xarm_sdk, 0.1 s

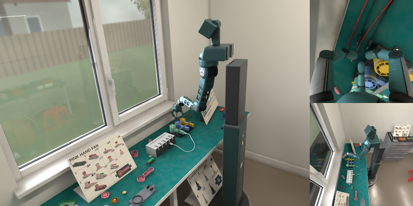R 507 -237 834, 15 -2 -99, -97 17 -15, 22, tips 0 -19 136, 17 10 137, -17 10 136. Base. Camera -493 1473 1803, 55 -75 -37, -83 -55 -10
arm.set_servo_cartesian([506.8, -237.4, 834.4, -171.1, 0.4, -99.8])
arm.set_gripper_position(128)
arm.move_thumb(0.0, -19.2, 136.5)
arm.move_index(16.9, 9.7, 136.7)
arm.move_middle(-16.9, 9.8, 136.4)
base.move(0.0, 0.0, 0.0)

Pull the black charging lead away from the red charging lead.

arm.set_servo_cartesian([511.9, -236.5, 824.3, -170.8, 0.3, -99.7])
arm.move_thumb(0.0, -19.1, 136.5)
arm.move_index(17.0, 10.1, 136.8)
arm.move_middle(-17.0, 9.4, 136.5)
base.move(-0.2, 0.0, 0.0)
